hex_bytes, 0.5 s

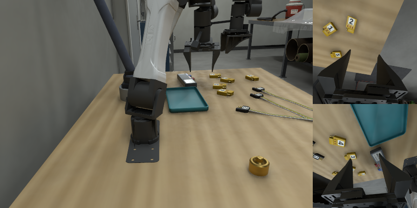R 155 193 824, 4 98 18, -98 0 19, 75. L 307 170 1079, -4 100 -2, 0 2 100, 75. Camera 282, -2 37 93, 100 5 0

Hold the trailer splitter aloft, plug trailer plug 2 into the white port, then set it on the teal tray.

52AA3B98073577F46A0A4800800800800800800000
